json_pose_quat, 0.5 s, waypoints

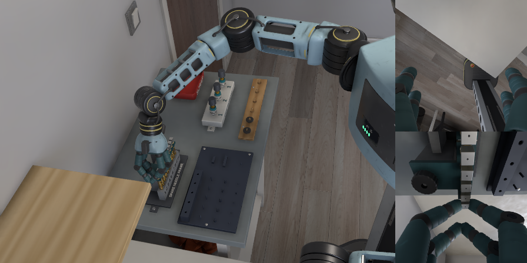R 589 -306 120, 25 36 -90, -82 57 0, 3, tips 18 -4 130, 19 15 131, -19 5 130, -19 -4 130. L 443 261 285, 0 0 -100, 0 -100 0, 112, tips 19 66 131, 19 -66 131, -19 -66 131, -19 66 131. Base. Camera 628 460 1072, -16 -66 -73, -93 35 -11
{"right": {"position": [0.589, -0.306, 0.120], "rotation": [0.197, -0.449, 0.865, 0.104], "gripper": 0.003, "thumb": [0.018, -0.004, 0.130], "index": [0.019, 0.015, 0.131], "middle": [-0.019, 0.005, 0.130], "ring": [-0.019, -0.004, 0.130]}, "left": {"position": [0.443, 0.261, 0.285], "rotation": [0.000, 1.000, 0.000, -0.001], "gripper": 0.112, "thumb": [0.019, 0.066, 0.131], "index": [0.019, -0.066, 0.131], "middle": [-0.019, -0.066, 0.131], "ring": [-0.019, 0.066, 0.131]}, "base": [0.000, 0.000, 0.000]}

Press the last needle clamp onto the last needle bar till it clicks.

{"right": {"position": [0.590, -0.306, 0.133], "rotation": [0.199, -0.449, 0.865, 0.104], "gripper": 0.000, "thumb": [0.019, 0.017, 0.117], "index": [0.019, -0.024, 0.103], "middle": [-0.019, -0.028, 0.103], "ring": [-0.019, 0.029, 0.104]}, "left": {"position": [0.442, 0.260, 0.285], "rotation": [0.000, 1.000, 0.001, 0.000]}}
